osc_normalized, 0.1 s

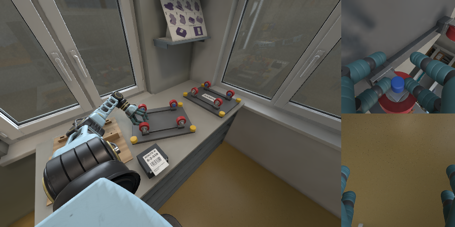R 173 -338 573, 1 0 -100, 99 16 0, 112, tips 19 -66 131, 19 66 131, -19 66 131, -19 -66 131. L 370 550 740, 33 -70 -64, 60 -37 71, 27, tips 19 22 131, 19 -22 131, -19 -15 130, -19 15 130. Base. Head 44 41. Camera 112 60 1266, 54 53 -65, 70 -72 0

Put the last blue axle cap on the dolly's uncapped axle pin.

[0.000, 0.000, 0.000, 0.000, 0.000, 0.000, -1.00, 0.000, 0.000, 0.000, 0.000, 0.000, 0.000, 0.000, 0.000, 0.000, 0.000, 0.000, 0.000, -0.003, -0.004, -0.001, 0.000, 0.000, 0.000, 0.50, 0.000, 0.000, 0.000, 0.000, 0.000, 0.000, 0.000, 0.000, 0.000, 0.000, 0.000, 0.000, 0.000, 0.000, 0.000, 0.000, 0.000]
